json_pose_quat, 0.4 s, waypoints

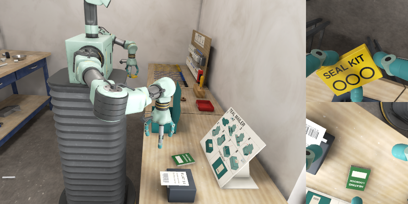R 376 -328 200, 0 0 -100, 0 100 0, 100, tips 0 -58 146, 51 29 146, -51 29 147. L 187 602 192, 0 0 -100, -77 64 0, 52, tips 0 32 146, 30 -18 146, -30 -18 146. Base. Camera 294 -1084 721, 5 91 -42, 100 -3 6
{"right": {"position": [0.376, -0.328, 0.200], "rotation": [0.001, 0.000, 1.000, 0.000], "gripper": 0.100, "thumb": [0.000, -0.058, 0.146], "index": [0.051, 0.029, 0.146], "middle": [-0.051, 0.029, 0.147]}, "left": {"position": [0.187, 0.602, 0.192], "rotation": [0.000, -0.426, 0.905, 0.002], "gripper": 0.052, "thumb": [0.000, 0.032, 0.146], "index": [0.030, -0.018, 0.146], "middle": [-0.030, -0.018, 0.146]}, "base": [0.000, 0.000, 0.000]}

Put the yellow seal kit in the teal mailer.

{"right": {"position": [0.375, -0.328, 0.200], "index": [0.050, 0.029, 0.146], "middle": [-0.050, 0.029, 0.146]}, "left": {"position": [0.262, 0.462, 0.166], "rotation": [0.002, -0.302, 0.953, 0.000], "gripper": 0.037, "thumb": [0.000, 0.029, 0.145], "index": [0.013, -0.015, 0.141], "middle": [-0.014, -0.015, 0.141]}}
